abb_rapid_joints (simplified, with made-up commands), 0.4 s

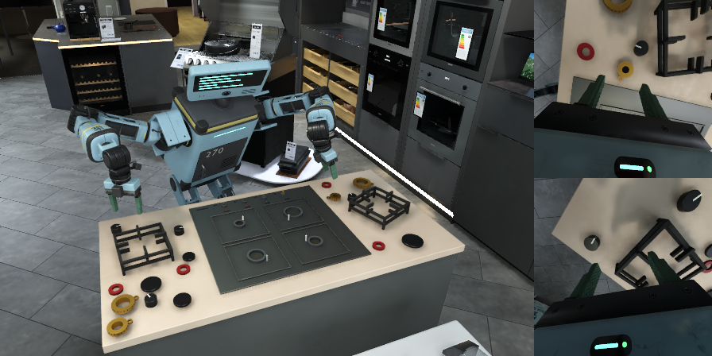R joints 64 119 -38 115 -68 81 -124, 310 -550 995, 0 1 -100, 77 64 0, 83. L joints 141 24 -108 81 -84 96 -55, 593 196 1005, 10 31 -95, 95 -30 0, 62. Torso joints 376. Base. Camera 1571 -948 1812, -67 56 -49, 64 77 0
T_ROB_R: MoveAbsJ [64.4,119.4,-38.3,114.7,-67.6,81.0,-124.5], v10, fine, tool0;
T_ROB_R: g_MoveTo 83.0;
T_ROB_L: MoveAbsJ [141.3,23.8,-108.0,81.1,-84.2,96.1,-54.6], v10, fine, tool0;
T_ROB_L: g_MoveTo 61.7;
Set_torso [376.5];
Set_base [0.0,0.0,0.0];

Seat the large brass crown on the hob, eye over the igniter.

T_ROB_R: MoveAbsJ [64.4,119.4,-38.3,114.7,-67.6,81.1,-124.5], v10, fine, tool0;
T_ROB_L: MoveAbsJ [140.5,23.6,-108.8,79.7,-85.1,95.9,-53.0], v40, fine, tool0;
